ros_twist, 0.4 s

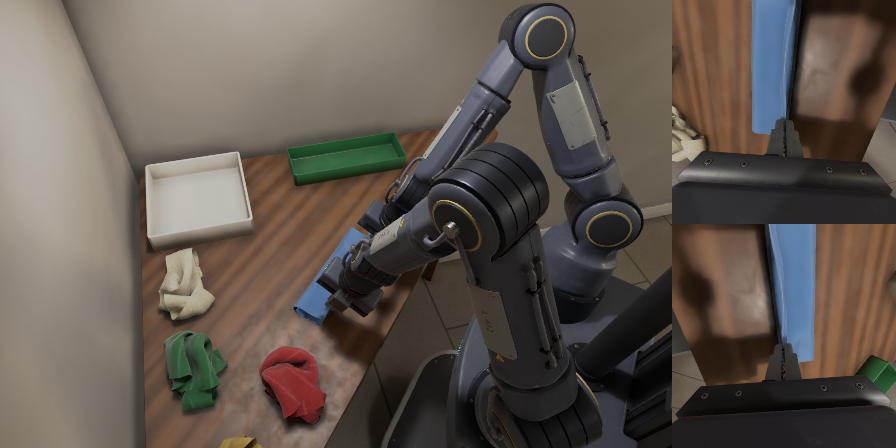R 434 -56 47, 34 0 -94, 94 0 34, 2. L 433 104 46, 34 0 -94, -94 0 -34, 2. Base. Camera 223 521 889, 28 -55 -78, -86 -50 4

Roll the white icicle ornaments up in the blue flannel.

right_twist: {linear: {x: -0.021, y: 0.000, z: -0.038}, angular: {x: 0.00, y: 0.00, z: 0.00}}
right_gripper: {position: 0.004}
left_twist: {linear: {x: -0.018, y: -0.001, z: -0.040}, angular: {x: 0.00, y: 0.00, z: 0.00}}
left_gripper: {position: 0.004}
cmd_vel: {linear: {x: 0.000, y: 0.000}, angular: {z: 0.000}}
